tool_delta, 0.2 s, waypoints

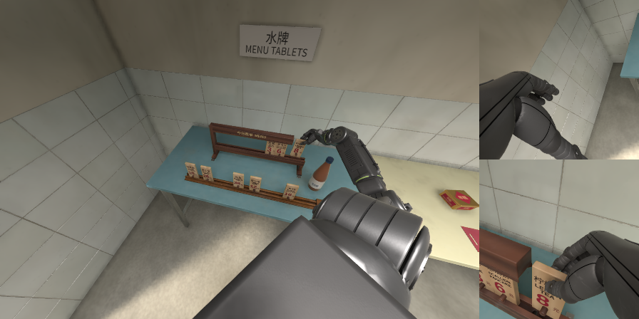R 307 516 599, -53 83 16, 19 -7 98, 6, tips 13 29 105, 18 48 106, 3 48 105, -11 46 102, -23 44 92. L -434 127 64, 0 100 0, 62 0 -78, 81, tips 13 10 103, 18 -89 104, 3 -90 105, -11 -90 102, -24 -88 86. Base. Head -39 47. Camera 718, 0 73 68, 100 0 0

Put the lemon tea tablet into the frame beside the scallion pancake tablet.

R500500501500499500494t498512496i499493497m500498499r500498499l500500500 L500500500500500500500 B500500500
